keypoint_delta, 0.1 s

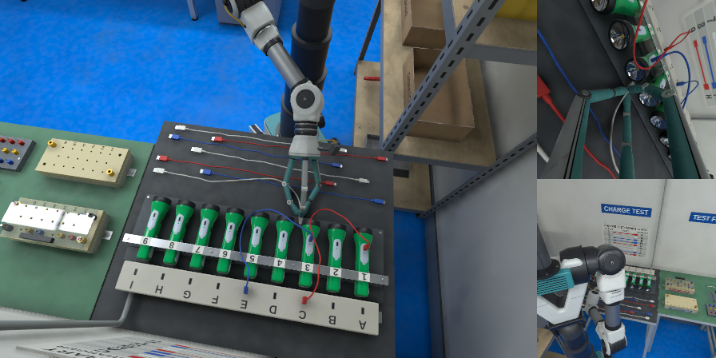R 86 781 265, -5 53 -85, -88 -42 -22, 3, tips 0 -6 199, 9 5 200, -6 4 200. Base. Camera 1594, 0 91 42, 100 0 0

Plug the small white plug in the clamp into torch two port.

R501493508496499499504502501t500511496i484491494m514491494 B500500500
